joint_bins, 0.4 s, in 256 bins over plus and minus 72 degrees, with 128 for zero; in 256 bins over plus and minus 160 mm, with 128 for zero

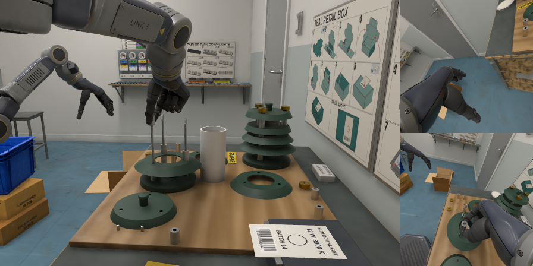R joints 83 83 -97 109 108 -51 -7, 402 -213 186, -21 35 -91, 86 51 0, 3, tips 15 33 124, 16 58 126, 7 45 63, -10 43 56, -22 42 51. L joints 17 9 1 119 11 -92 -14, 435 273 119, 0 0 -100, -100 0 0, 96, tips 15 12 123, 21 -106 124, 4 -106 125, -13 -107 122, -28 -104 102. Torso joints 586. Base. Camera 67 -813 321, 60 76 -25, 79 -62 0

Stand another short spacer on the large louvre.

128 119 118 124 120 133 122 0 129 136 125 130 120 124 128 128 128 128 128 129 128 128 128 128 128 128 128 128 129 128 255 128 128 128 128 128 128 128 128 128 128 128 128 128 128 128 129 128 128 128
